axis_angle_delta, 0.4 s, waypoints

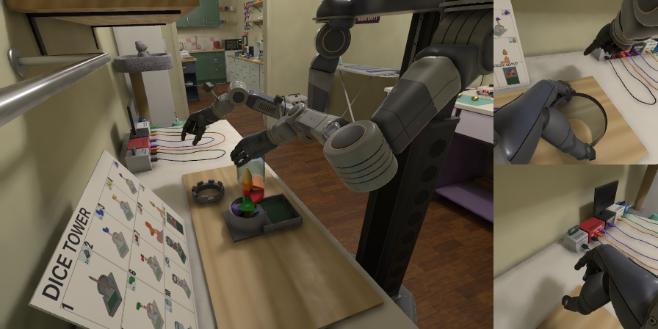R 563 -315 173, 56 28 -78, 47 -88 1, 34, tips 15 13 124, 15 81 126, 6 43 74, -10 40 66, -21 39 59. L 381 -190 136, -4 -64 -77, -100 6 0, 96, tips 15 12 122, 22 -105 125, 4 -98 126, -13 -96 121, -28 -95 107. Base. Camera 628 560 502, -27 -85 -46, -95 32 -4

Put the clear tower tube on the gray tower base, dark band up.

right position: 0.0 0.0 0.0; gripper: 3.4; thumb: 0.0 0.0 0.0; middle: 0.0 0.0 0.0; ring: 0.0 0.0 0.0; little: 0.0 0.0 -0.1
left position: 2.6 3.8 8.2; rotation: -0.07 -0.31 0.95 1.3; gripper: 8.4; thumb: -0.1 -1.3 0.3; index: -0.1 1.0 0.3; middle: 0.0 0.9 0.0; ring: 0.0 0.1 0.0; little: 0.0 -0.2 -0.1
base: 0.0 0.0 0.0
